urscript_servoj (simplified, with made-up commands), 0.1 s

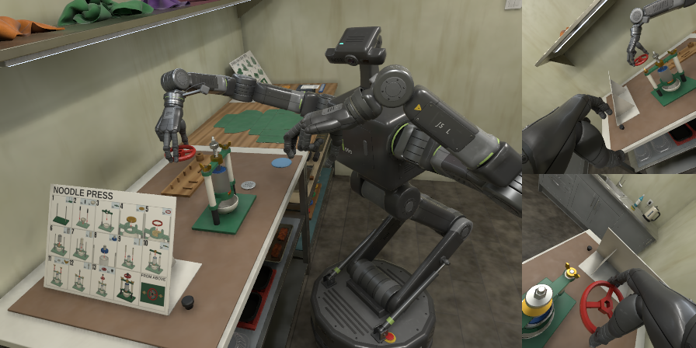R joints 120 42 -91 64 115 -76 -27, 619 -239 278, 0 0 -100, 62 78 0, 93, tips 15 -8 124, 24 101 126, 6 100 126, -10 43 56, -22 42 51. L joints 127 69 -72 109 111 -73 7, 440 235 384, 22 -20 -96, -71 64 -30, 66, tips 15 -6 124, 24 -87 125, 7 -88 125, -10 -41 66, -21 -39 60. Torso joints 189. Base. Camera 830 823 736, -36 -80 -48, -88 46 -10
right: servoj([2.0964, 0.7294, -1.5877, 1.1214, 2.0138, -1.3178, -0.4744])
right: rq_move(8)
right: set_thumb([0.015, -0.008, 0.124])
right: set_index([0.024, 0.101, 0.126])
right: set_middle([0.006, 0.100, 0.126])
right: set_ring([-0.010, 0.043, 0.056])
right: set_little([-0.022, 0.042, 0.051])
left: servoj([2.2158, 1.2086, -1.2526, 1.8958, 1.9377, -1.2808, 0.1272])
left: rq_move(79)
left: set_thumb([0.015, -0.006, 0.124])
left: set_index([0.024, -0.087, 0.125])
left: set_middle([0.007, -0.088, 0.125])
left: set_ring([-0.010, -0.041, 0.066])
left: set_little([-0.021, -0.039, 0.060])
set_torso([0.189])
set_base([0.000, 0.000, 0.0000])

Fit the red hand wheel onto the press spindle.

right: servoj([2.1986, 0.7493, -1.5916, 1.1580, 2.0775, -1.4077, -0.4629])
right: rq_move(47)
right: set_thumb([0.015, 0.012, 0.127])
right: set_index([0.023, 0.091, 0.128])
right: set_middle([0.006, 0.091, 0.126])
right: set_ring([-0.010, 0.042, 0.056])
right: set_little([-0.021, 0.042, 0.051])
left: servoj([2.2195, 1.2070, -1.2504, 1.8941, 1.9386, -1.2845, 0.1288])
set_torso([0.188])
set_base([0.000, 0.000, 0.0001])
